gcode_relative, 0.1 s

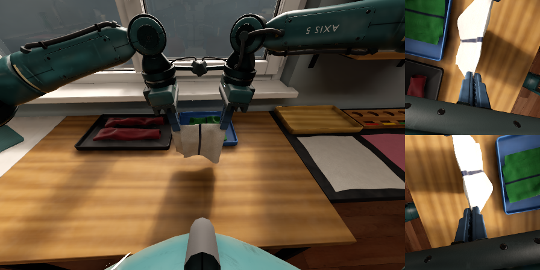R 449 -59 192, -2 14 -99, 100 7 -1, 3. L 440 72 193, 0 -14 -99, -100 -7 1, 3. Base. Head 0 41. Camera 116 1 446, 75 0 -66, 0 -100 0

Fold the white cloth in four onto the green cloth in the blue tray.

T1 G91 G1 X0.0 Y0.0 Z0.0 A0.0 B0.0 C0.0 S1.1
T2 G91 G1 X0.0 Y-0.3 Z-0.2 A0.0 B0.0 C0.0 S1.1
M100 (base) -1.3 -0.1 0.0
